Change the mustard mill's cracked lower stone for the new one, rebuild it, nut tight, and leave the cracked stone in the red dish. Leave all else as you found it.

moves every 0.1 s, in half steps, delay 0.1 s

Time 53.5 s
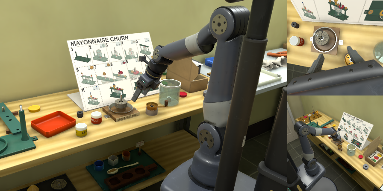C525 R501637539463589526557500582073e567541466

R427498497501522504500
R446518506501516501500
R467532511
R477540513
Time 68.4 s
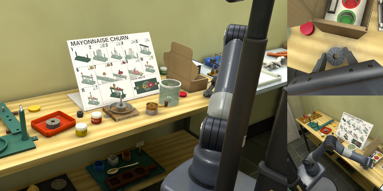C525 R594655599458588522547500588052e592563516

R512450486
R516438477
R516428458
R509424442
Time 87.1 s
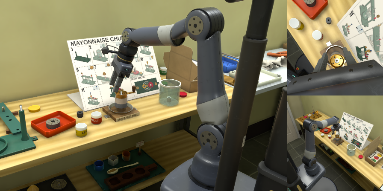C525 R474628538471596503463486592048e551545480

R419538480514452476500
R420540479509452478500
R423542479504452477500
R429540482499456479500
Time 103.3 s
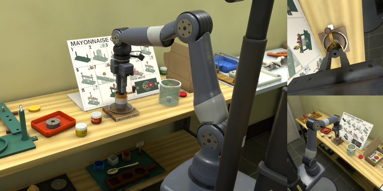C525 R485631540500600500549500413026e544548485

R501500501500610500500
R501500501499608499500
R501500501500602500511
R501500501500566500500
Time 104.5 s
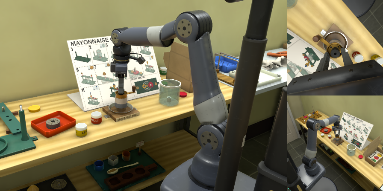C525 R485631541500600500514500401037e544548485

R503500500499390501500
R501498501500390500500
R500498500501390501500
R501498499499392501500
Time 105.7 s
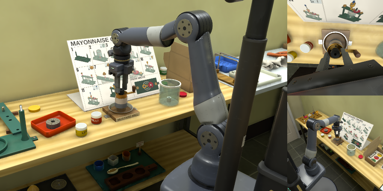C525 R485631541500600500550500586037e544548485

R501500501500392500500
R501498499500392500500
R501498499500390500500
R501498499500392500500
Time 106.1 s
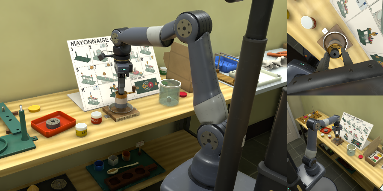C525 R485631541500600500471500596037e544548485

R503500500499390501500
R503500500499390501500
R501498499501392501500
R501498499501392501500
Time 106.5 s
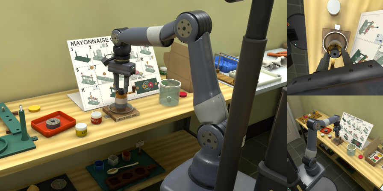C525 R485632541500600500410500544037e544548485

R501498499500390500500
R501500501500390500500
R501500501499398501500
R503500500499438501500
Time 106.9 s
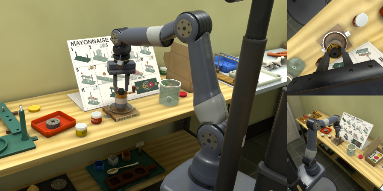C525 R485631541500600500406500465037e544548485

R501498499500478500500
hold
R501498499501500501481
hold
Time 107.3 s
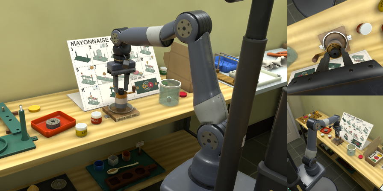C525 R485631541500600500415500448037e544548485

R503500500500500500500
R500500500
hold
hold
R500500500500546500500
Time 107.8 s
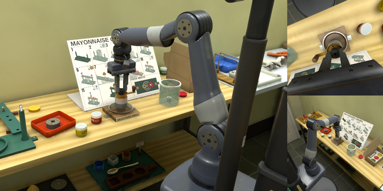C525 R485631541500600500415500448026e544548485

R500500500500592500500
R500500500500608500500
R500500500500610500500
R500500500500610500500
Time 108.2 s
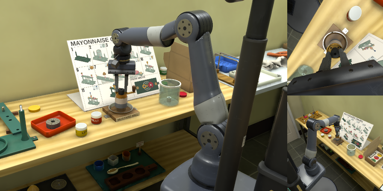C525 R485631541500600500400500508026e544548485

R500500500499612499500
R500500500499612499500
R500500500499610499500
R500500500499610499500
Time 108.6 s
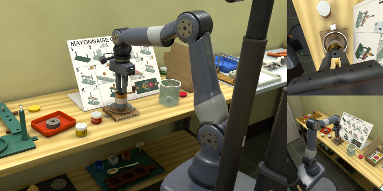C525 R485631541500600500438500579026e544548485

R500500500499612499500
R500500500499610499500
R500500500500612500500
R499500501500612500500
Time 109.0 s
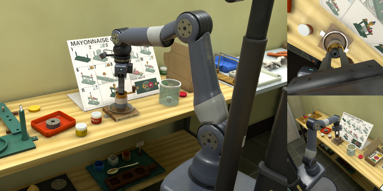C525 R485631541500600500516500599026e544548485

R499500501500612500500
R499500501500610500500
R499500501500608500500
R499500501500610500500
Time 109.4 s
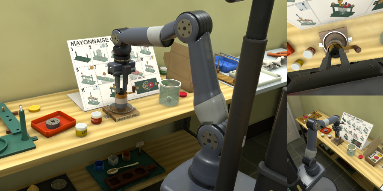C525 R485632540500600500583500555026e544548485

R499500501500610500500
R500500503501610499500
R500500503501610499500
R501500501501612499500
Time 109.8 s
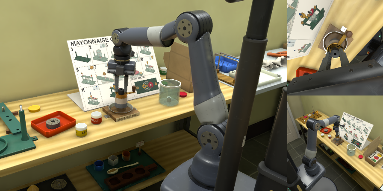C525 R485632540500600500597500476026e544548485

R501500501500610500500
R501500501499608499500
R501500501499608499500
R501500501499610499500
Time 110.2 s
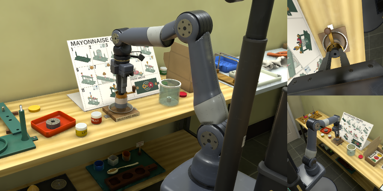C525 R485632540500600500549500413026e544548485

R501500501499610499500
R501500501499608499500
R501500501500602500511
R500500500500566500500
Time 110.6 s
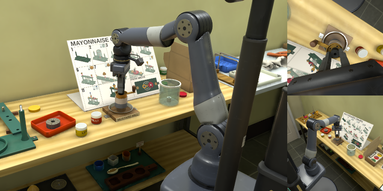C525 R485632541500600500470500405027e544548485

hold
hold
R503498500500492500500
R503498500500454500500
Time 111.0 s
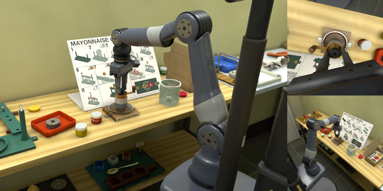C525 R485632541500600500453500412037e544548485

R503498500500412500500
R501498499500394500500
R500500500500392500500
R500500500499392501500
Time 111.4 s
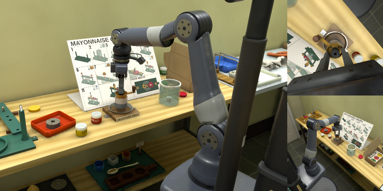C525 R485632541500600500514500401037e544548485

R503498500499392501500
R503498500501392501500
R501498499501390501500
R501500499500390500500
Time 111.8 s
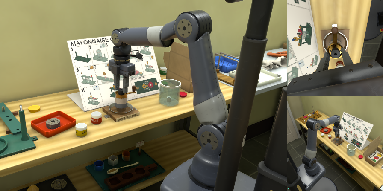C525 R485632541500600500582500443037e544548485

R503500500500390500500
R503498500500390500500
R501498499499390501500
R500500500499390501500
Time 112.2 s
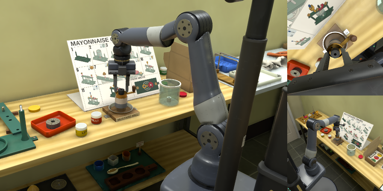C525 R485632541500600500598500521037e544548485

R501500501500390500500
R503498500500390500500
R501498499500390500500
R501498499501390501500
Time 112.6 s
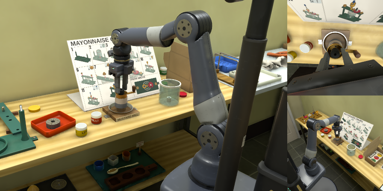C525 R485632541500600500550500587037e544548485

R501500499501392501500
R501500499500390500500
R501500501500392500500
R501498501499392501500
